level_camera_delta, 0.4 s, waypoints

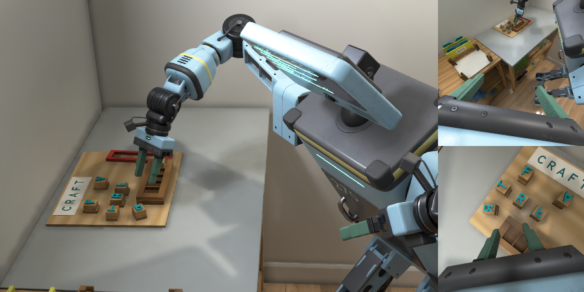R -233 909 1547, -29 91 -28, -70 0 71, 48. L 239 662 923, -52 62 58, 84 24 49, 110. Base. Camera 993, -2 47 88, 100 4 0

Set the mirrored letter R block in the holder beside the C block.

R488512421499540499500 L500500500500500500500 B500500500
